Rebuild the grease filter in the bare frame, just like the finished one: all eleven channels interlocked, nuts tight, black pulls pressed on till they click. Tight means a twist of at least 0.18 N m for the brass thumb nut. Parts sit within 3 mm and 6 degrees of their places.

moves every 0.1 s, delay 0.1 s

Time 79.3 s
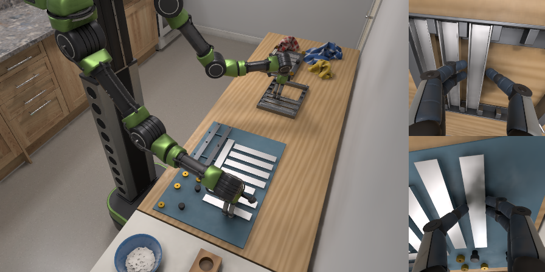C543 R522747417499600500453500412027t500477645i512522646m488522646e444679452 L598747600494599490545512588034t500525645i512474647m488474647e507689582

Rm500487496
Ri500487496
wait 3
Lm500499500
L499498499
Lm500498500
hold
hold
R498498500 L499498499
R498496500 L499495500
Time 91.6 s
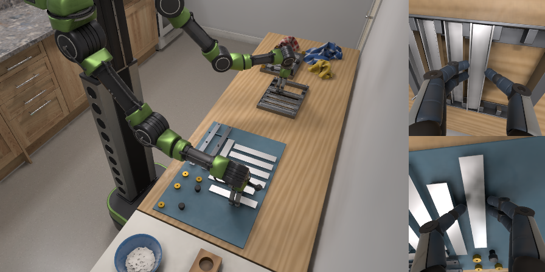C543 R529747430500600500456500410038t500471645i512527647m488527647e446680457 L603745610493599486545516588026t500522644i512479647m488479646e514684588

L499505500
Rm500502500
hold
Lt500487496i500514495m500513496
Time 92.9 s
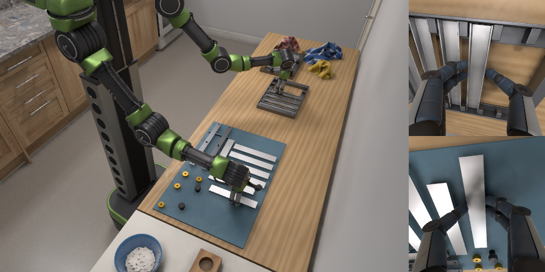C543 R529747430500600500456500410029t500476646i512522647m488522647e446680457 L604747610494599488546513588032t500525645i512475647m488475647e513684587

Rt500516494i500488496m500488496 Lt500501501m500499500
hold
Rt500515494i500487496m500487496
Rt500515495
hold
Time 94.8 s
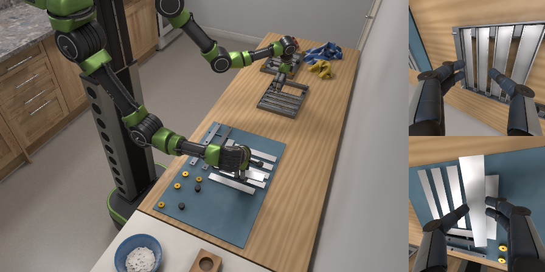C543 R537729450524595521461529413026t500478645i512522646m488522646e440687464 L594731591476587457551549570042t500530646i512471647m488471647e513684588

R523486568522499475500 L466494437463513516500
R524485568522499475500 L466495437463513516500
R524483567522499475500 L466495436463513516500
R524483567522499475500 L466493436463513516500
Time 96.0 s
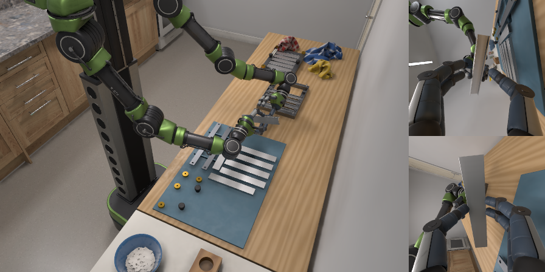C543 R561714512572524566513588454026t500478645i512522646m488522646e442689481 L563721533428487432519591462042t500530646i512471647m488471647e520679578

L494497492496501502500
hold
hold
hold
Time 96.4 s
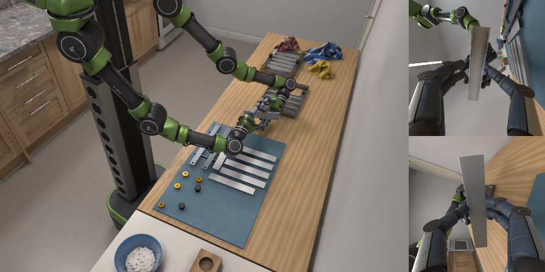C543 R562713515572519566516589457026t500478645i512522646m488522646e443688481 L562720531428481434516589457042t500530646i512471647m488471647e520679577

hold
L496498497
L493497494499501500500
L488496491499502500500
L486495489498502500500
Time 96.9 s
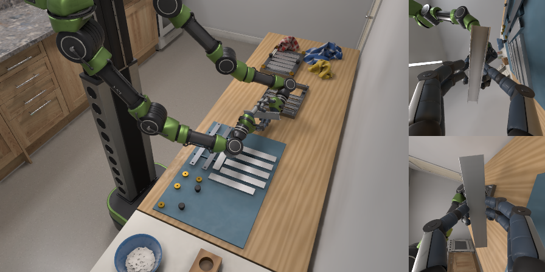C543 R562713515572519566516589457026t500478645i512522646m488522646e443688481 L561720530427481434516589457042t500530646i512471647m488471647e519680576

L487495490
L490496492
L494497495
hold
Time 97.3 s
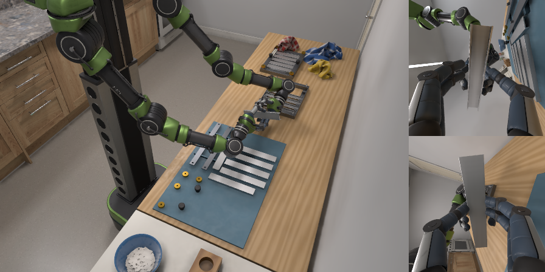C543 R562713515572519566516589457026t500478645i512522646m488522646e443688481 L558719527426480435515588456042t500530646i512471647m488471647e516683575

L497499499
Lt500496500i500505500m500505500
Lt500495500
Lt500495500i500505500m500505500
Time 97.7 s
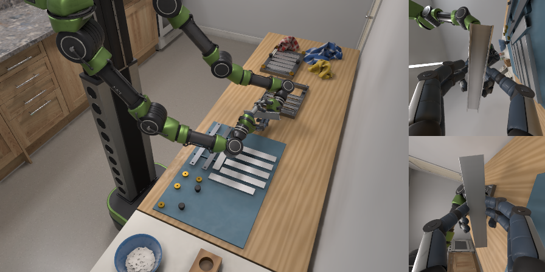C543 R562713515572519566516589457026t500478645i512522646m488522646e443688481 L557719526426480435515588455041t500529646i512471647m488472647e515683575

Lt500495500i500505500m500505500
Lt500495500i500505500m500505500
Lt500495500i500505500m500505500
Lt500497499i500503499m500503499
Lt500491496i500507497m500507497
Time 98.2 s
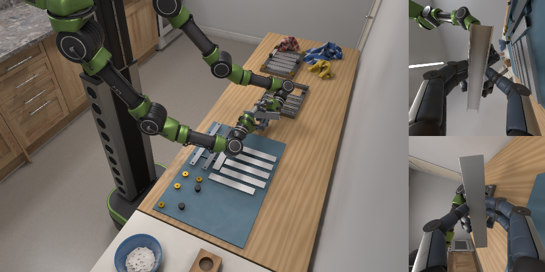C543 R562713515572519566516589457026t500478645i512522646m488522646e443688481 L557719526426480435515588455029t500523646i512478647m488478647e515683575

Lt500485494i500511496m500512496
Lt500484494i500512496m500513496
hold
Li500512496
hold
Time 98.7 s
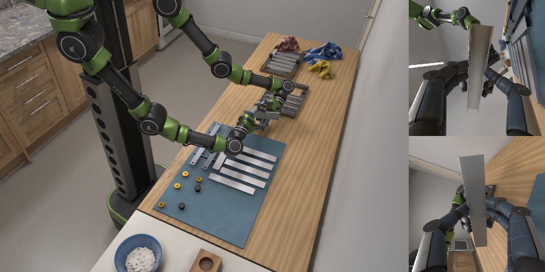C543 R562713515572519566516589457027t500478645i512522646m488522646e443688481 L557719526426480435515588455027t500522645i512478646m488478646e515683575

hold
Rt500507498i500493498m500493498
Rt500501500i500499500m500499500
Rt500499500i500502500m500501500
Rt500497500i500503500m500503500
Rt500497500i500503500m500503500
Rt500497500
Ri500502500m500502500
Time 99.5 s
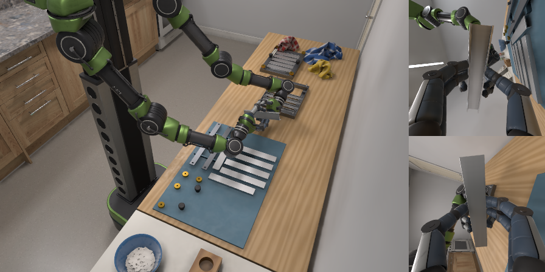C543 R562713515572519566516589457034t500474645i512525647m488525647e443688481 L557719526427480435515588455026t500522645i512478646m488478646e515683575

Rt500498500i500502500m500502500
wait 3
R497499498 L500499502
R494499495499500501500 L503500505501500500500
R489500487496500504500 L509501514504499498500
R484502476493500508500 L515502524509497496500
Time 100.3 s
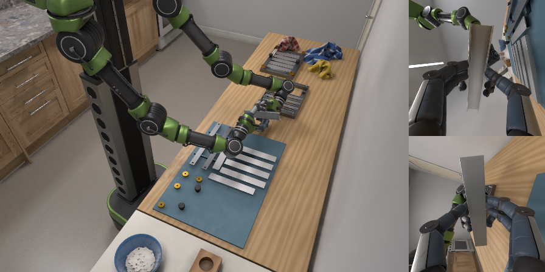C543 R561713515572519566516589457038t500472645i512527647m488527647e443689481 L558719527426480435515588456026t500522645i512478646m488478646e516683575

R478506462488501514500 L522504539516494493500
R473509451483501519500 L527505552522492490500
R469513441478501525500 L532506562527490488500
R468516435475502528500 L534507568530489486500
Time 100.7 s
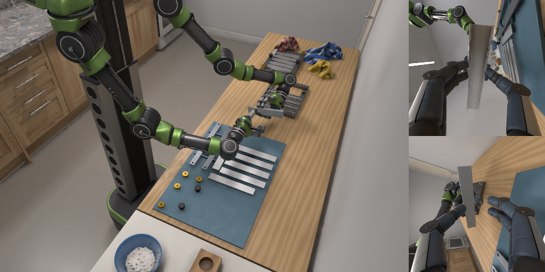C543 R556715505569534563506585448038t500472645i512527647m488527647e435693479 L564721537429493430522592469026t500522645i512478646m488478646e517681579

R467518431474502530500t500499501 L535507570532488486500
R468519430473502531500 L536507571533487485500
R468518430473502532500 L536507571534487485500
R468518430473502532500 L535506571534487485500
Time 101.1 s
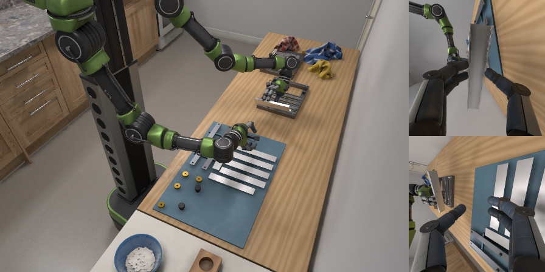C543 R546722485554568549482566427039t500471646i512527647m488527647e431694474 L576725558440527425537593503026t500522645i512478646m488478646e518681587

R468518430472502532500 L535505571534488485500
R468518431473502532500 L535503571534488485500
R470520436474502530500 L536502571534488485500
R473522443477502526500 L536501570534487485500
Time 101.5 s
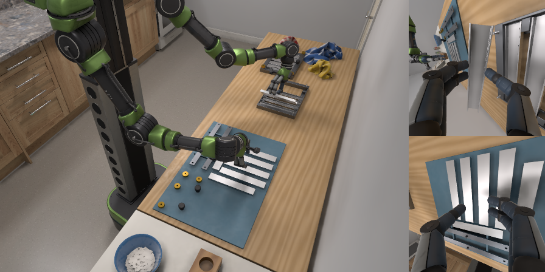C543 R536728463528593524463533413039t500471646i512527647m488527647e435691469 L587728580456561433548578540026t500522645i512478646m488478646e518679591

R479524456482501521500 L536504569534487485500
R485524470487500515500 L535507568534488485500
R491519482492500509500 L532513563532489486500
R495514492 L529518556528490488500
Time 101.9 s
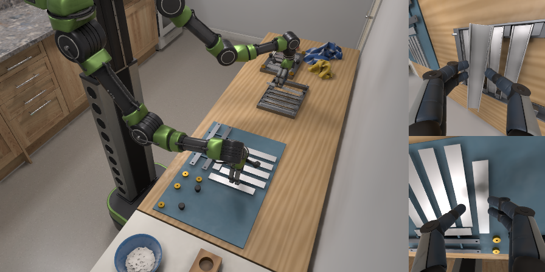C543 R528737446502600502457503410039t500471646i512527647m488527647e441687466 L601730605478588458549547573026t500522645i512478646m488478647e520677594

R497508497 L522522543522492490500
L515523531516495492500
L508519518510497495500
L504514508
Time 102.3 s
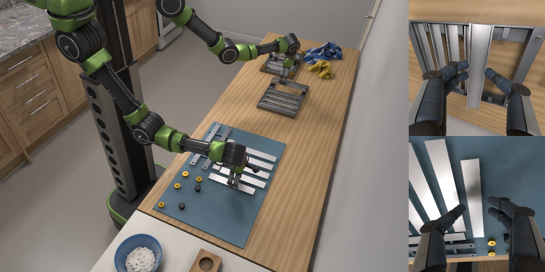C543 R528740445500600500457500410039t500471646i512527647m488527647e441687466 L608736618489597477546526585026t500522645i512478646m488478647e521676594

L501508502
hold
R499499500
hold
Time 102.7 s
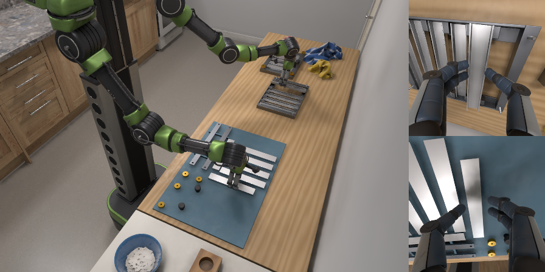C543 R528740445500600500457499410039t500471646i512527647m488527647e441687466 L609740620491598481546521587026t500522645i512478646m488478647e522676594

hold
hold
R499502500 L498500500498500498500
R499506500 L498502500496500496500
R498511500 L498504500496499496500
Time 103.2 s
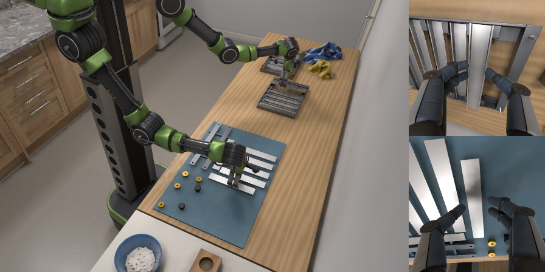C543 R528740445500600500457500410039t500471646i512527647m488527647e441687466 L609741620492598481546521586026t500522645i512478646m488478647e522676594

R498514500 L498505500496499496500
R498513500 L498504500
R498510499 L497503501499500499500
R498506498501500499500 L497501500
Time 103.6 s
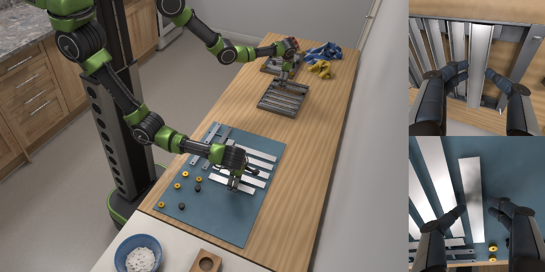C543 R528744445500600500457500410039t500471646i512527647m488527647e441687466 L609743620496597477546523586026t500522645i512478646m488478647e520677595

R497503496 L497501500501500502500
R496501495 L498501500502500503500
R496500495500500500500 L499501500503500503500m500513495
R497500498 L499502500503500501500
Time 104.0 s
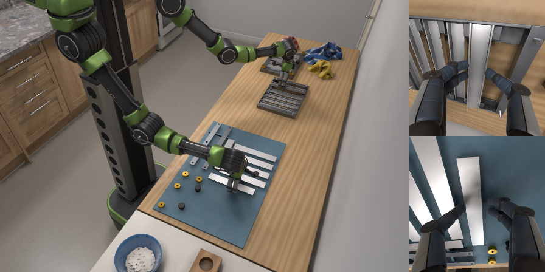C543 R527745444500600500457501410039t500471646i512527647m488527647e441687465 L609744620494597478546523586026t500522645i512478646m488478647e520677595

R499501501t500501499 L499502500504500499500
R500503503 L499502499506500497500
R500504503 L498503499508500496500
R500504502 L498504499
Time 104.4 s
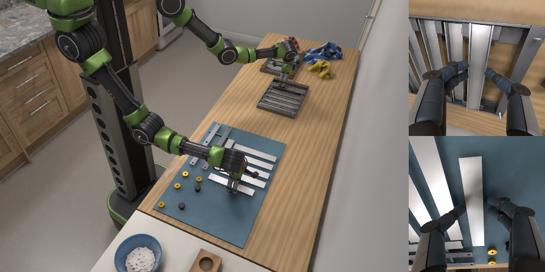C543 R527746444500600500457500410038t500472645i512527647m488527647e441687465 L609745620494598482546518587026t500522645i512478646m488478646e520677594

R499503501t500499500 L498506499505500498500
L499506500
L499505500
L499503500
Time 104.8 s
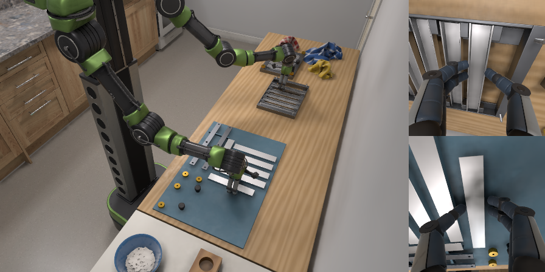C543 R527747444500600500457500410039t500471645i512527647m488527647e441687465 L609747620496599488546513588026t500522645i512478646m488478646e518679592

R499500500
hold
Rt500503500i500496500m500496500 Lt500490497i500510497m500511497
Rt500504500i500495500m500495500 Lt500496499i500503499m500504499
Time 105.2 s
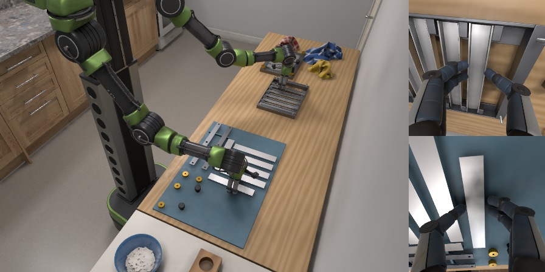C543 R527747444500600500457500410039t500471645i512527647m488528647e441687465 L609748620497599488546512588026t500522644i512478646m488478646e519679592

Ri500495500m500495500 Lt500501500i500499500m500499500
Rt500504500i500495500m500495500 Lt500502500i500498500m500498500
Rt500504500i500495500m500495500 Lt500502500i500498500m500498500
Rt500499500i500499500m500495500
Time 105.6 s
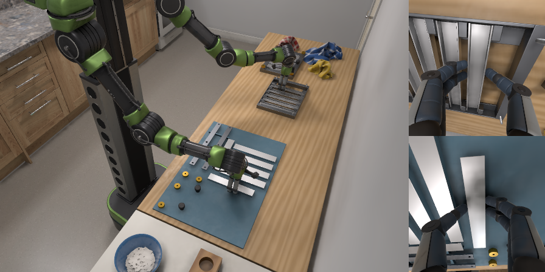C543 R528747444500600500457500410030t500475645i512523647m488522647e441687465 L609748620497599488546512588031t500524645i512476646m488475647e519679592

Rt500502499i500498499m500498499
Rt500509497i500493498m500494498
Rt500516495i500489497m500490497
Rt500516494i500488496m500489496
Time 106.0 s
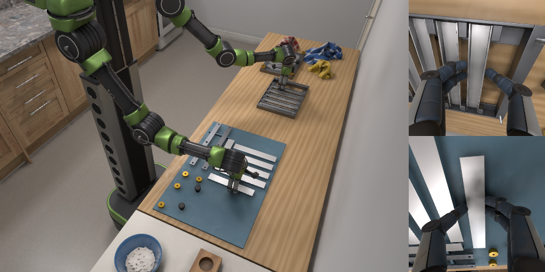C543 R527747444500600500457500410027t500477645i512521646m488521646e441687465 L609748620497599488546512588032t500524645i512475646m488475647e519679592

Rt500515495m500488496
Ri500487496
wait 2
R498498500 L499497500
R498495500 L498494500
R499487500 L498488499
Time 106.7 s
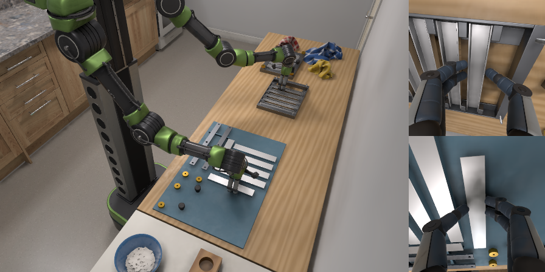C543 R527747444500600500457500410027t500478644i512521646m488521646e441687465 L609748620497599488546512588032t500524645i512475646m488475647e519679592

R500479502501500499500 L497481497499501500500t500504500i500496500m500497500
R503470509503500496500 L494472491495502501500t500505500m500496500
R506464518506499493500 L489466482490504503500t500505501
R513462533511498487500 L481463469482507507500
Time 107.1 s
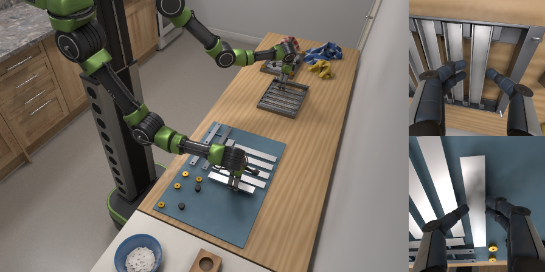C543 R528742445501600501457501410027t500478644i512521646m488521646e441687466 L608743619496599487547513587037t500527645i512473646m488473647e518680592

R518464546516497482500 L474465457475509510500
R524471557520497477500 L468470446468512513500
R527476564523497475500 L464477438464514514500
R529480568524497473500 L462484434462515515500
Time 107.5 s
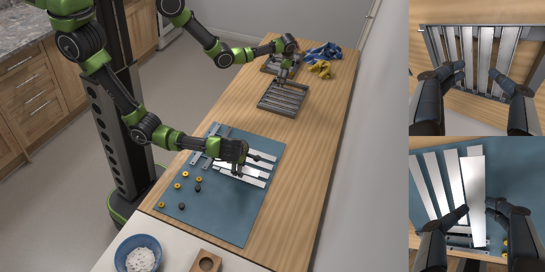C543 R534731458517597515461521410027t500478644i512521646m488521646e438689468 L602733608486593466551536578042t500530646i512471646m488471647e516681592

R530482570525496472500 L461489432461515515500
R529482570525496472500 L460491431460515516500
R530480569525496472500 L460491430460515516500
R530479569525497472500 L460490430460515516500
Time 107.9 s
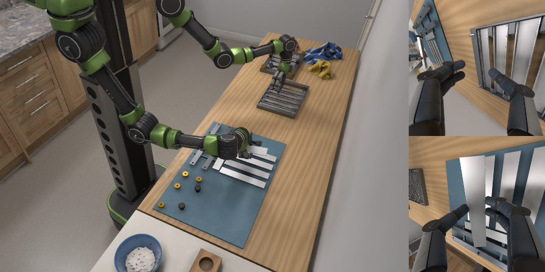C543 R544725480542582539475552418026t500478644i512521646m488521646e434692473 L590728586466570437553570548042t500530646i512471646m488471647e516681592

R530479570525497472500 L460487429460515515500
R530479570525497472500 L460486429460514515500
R530479569525497472500 L461485430461514515500
R529480564523498474500 L463485434463513515500
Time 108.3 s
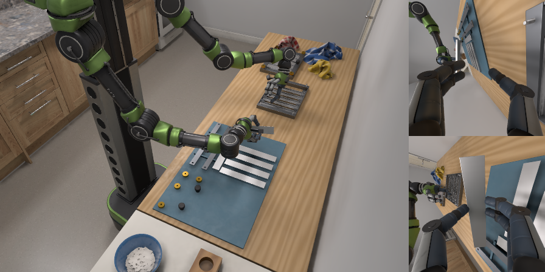C543 R554718502560554560497576435026t500478644i512521646m488521646e436692478 L578724564446532423544589506042t500530646i512471646m488471647e515682590

R526482557521498477500 L467486441467512514500
R520486544516499482500 L474489454474509511500
R513489531512499488500 L480492467482506507500
R506493518507500493500 L488495480489503504500
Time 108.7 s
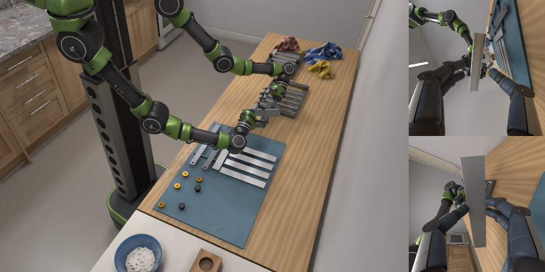C543 R563712521568522570520587454026t500478644i512521646m488521646e447686482 L567719545433496426529590468042t500530646i512471646m488471647e517682584

hold
R499497503
hold
hold
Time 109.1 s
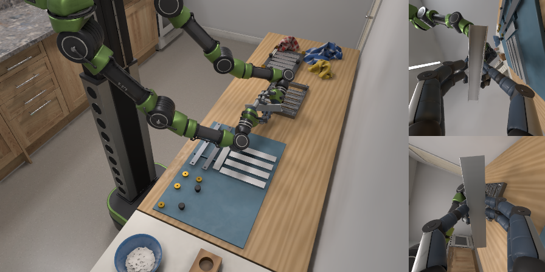C543 R565711525569514571525588459026t500478644i512521646m488521646e452682484 L565718541431486429525588459042t500530646i512471646m488471647e517682582

L498499500
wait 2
L495498497500501501500
L492497495
L488495491500502502500
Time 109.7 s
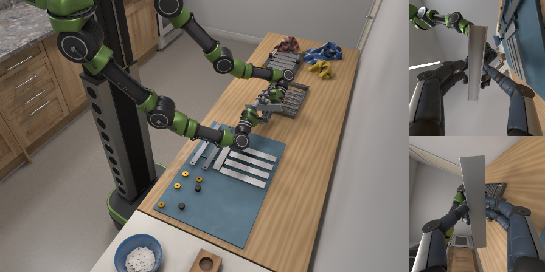C543 R565711525569514571525588459026t500478644i512521646m488521646e452682484 L565718541431486429525588459042t500530646i512471646m488471647e517682582

L486494489
L486495489
Rt500513497m500487496 L489496492
L493498495
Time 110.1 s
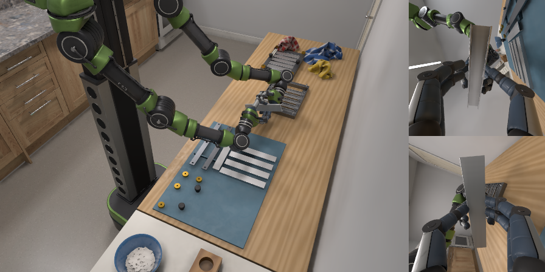C543 R565711525569514571525588459026t500478644i512521646m488521646e452682484 L561717538430485430523588459042t500530646i512471646m488471647e513685580

hold
hold
Lt500495500i500504500m500504500
Lm500505500
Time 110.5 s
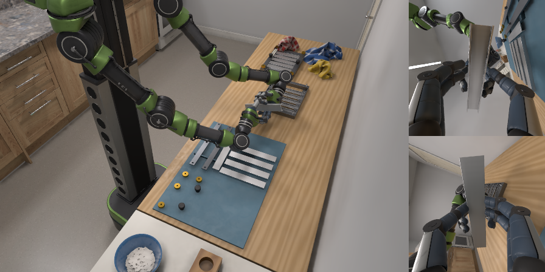C543 R565711525569514571525588459027t500477645i512521646m488521646e452682484 L560717537430485430523588458042t500530646i512471646m488471647e511686580

Lt500494500i500504500m500505500
Lt500494500i500504500m500505500
Lt500494500i500504500m500505500
Lt500499500i500504500m500505500
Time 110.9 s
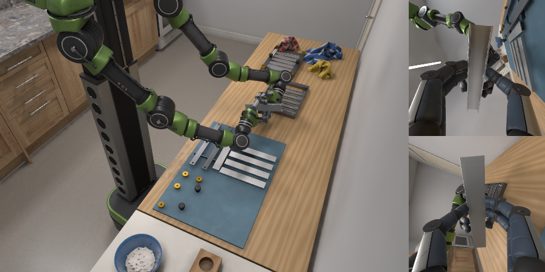C543 R565711525569514571525588459027t500477645i512521646m488521646e452682484 L560717537430485430522588458030t500523646i512476646m488476647e511686580

Lt500496499i500501500m500502499
Lt500490496i500506498m500507497
Lt500484494i500510497m500511496
Rt500514495 Lt500483493i500512496m500513496
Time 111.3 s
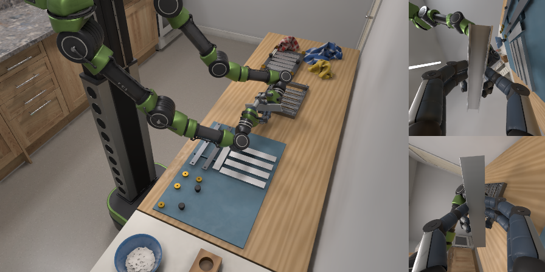C543 R565711525569514571525588459027t500477645i512521646m488520646e452682484 L560717537430485430522588458028t500522645i512477646m488477646e511686580

hold
hold
Rt500507498i500494498m500494498
Rt500500501i500499500m500499500
Rt500498500i500501500m500502500
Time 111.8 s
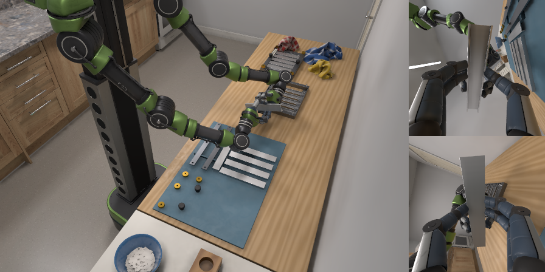C543 R565711525569514571525588459027t500477645i512521646m488521646e452682484 L560717536430485430522588458026t500521645i512477646m488477646e511686580

Rt500497500i500503500m500503500
Rt500497500i500504500m500504500
Rt500497500
Rt500498500i500503500m500503500
Rm500503500
Rm500502500
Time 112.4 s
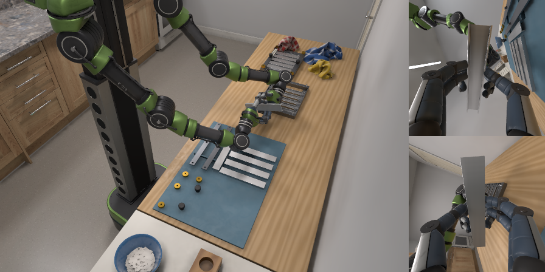C543 R565711525569514571525588459037t500472645i512526647m488526647e452682484 L560717537430485430522588458026t500521645i512477646m488477646e511686580

Ri500501500
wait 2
R497499498499500499500 L500499501501500500500
R494498496 L502499504
R491498491496500495500 L507500512505499498500
R487498486492500491500 L513502522509497496500
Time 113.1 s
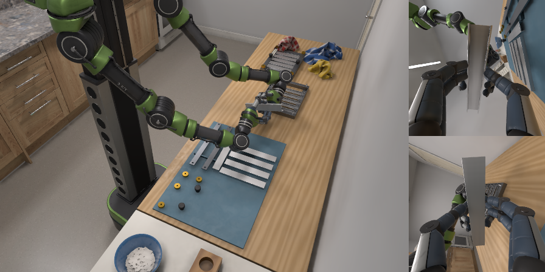C543 R565711525569514571525587458038t500472645i512527647m488527647e452682484 L561717537430485430522588459026t500521645i512477646m488477646e512685580

R484499481485501485500 L520503534516495492500t500485495
R481499477480501479500 L526505545522493488500
R479500474475501474500 L529506555528491485500
R478500472472501470500 L531506560533489484500
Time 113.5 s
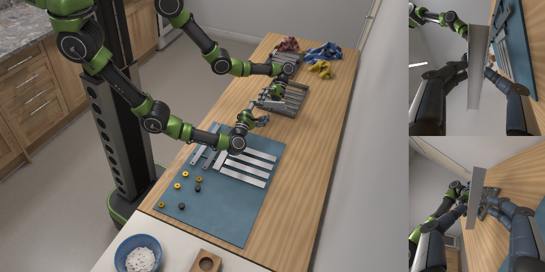C543 R560711519572513568538575445038t500472645i512527647m488527647e447686482 L567719547434503425532592476026t500521645i512477646m488477646e514684584

R477501471470500469500 L532507563535488483500
R476502471469499469500 L533507563536488482500
R474502470469498469500 L534507563537488482500
R473503471468498469500 L534507563537488482500
